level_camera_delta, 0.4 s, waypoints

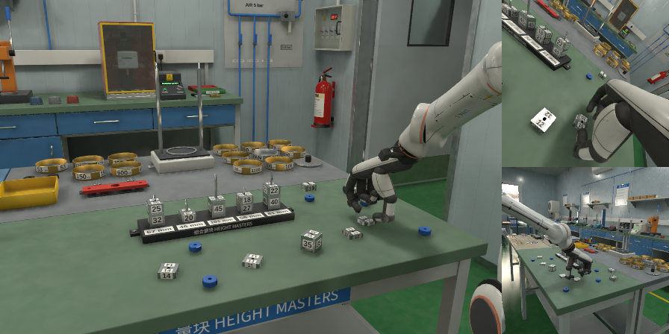R 296 425 976, -1 100 -1, -49 0 87, 27, tips 23 33 155, 24 100 156, 9 62 106, -14 57 94, -30 55 85. Base. Camera 1219, 0 29 96, 100 -1 0

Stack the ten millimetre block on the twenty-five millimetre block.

R500514498500500500501t500500500i500499500m500500500r500500499l500500500 B500500499
